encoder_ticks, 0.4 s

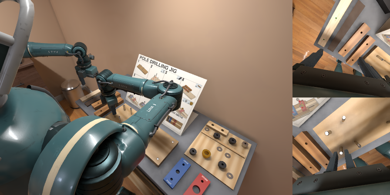R joints 81 15 -92 100 -99 87 -53, 393 8 74, 0 1 -100, -67 -75 0, 21. L joints 100 42 -103 99 -83 83 -124, 472 190 143, -1 1 -100, 0 -100 -1, 110. Torso joints 412. Base. Camera -16 -359 618, 69 29 -66, 37 -93 -2
2971,2219,1001,3188,920,3037,1448,21,3187,2531,879,3178,1098,2997,633,110,412,0,0,2048

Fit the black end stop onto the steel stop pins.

3032,2222,1056,3204,993,3097,1456,22,3187,2531,879,3178,1098,2997,633,110,412,0,0,2048
